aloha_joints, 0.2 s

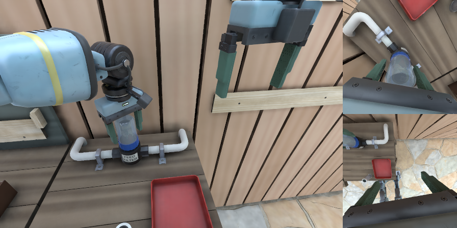R joints 164 48 -91 103 -58 110 -119, 440 -247 1064, 0 0 -100, 0 -100 0, 110. L joints 146 -3 -113 55 -59 83 77, 612 -20 872, 0 0 -100, -42 91 0, 72. Torso joints 266. Base. Camera 239 -29 1183, 77 -26 -57, -32 -95 0
[2.541, -0.057, -1.980, 0.955, -1.037, 1.446, 1.344, 0.65, 2.860, 0.845, -1.590, 1.805, -1.006, 1.917, -2.083, 1.00, 0.266, 0.000, 0.000, 0.000]

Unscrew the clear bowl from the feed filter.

[2.514, -0.047, -1.923, 0.956, -1.096, 1.474, 0.896, 0.65, 2.861, 0.846, -1.590, 1.805, -1.006, 1.918, -2.083, 1.00, 0.266, 0.000, 0.000, 0.000]
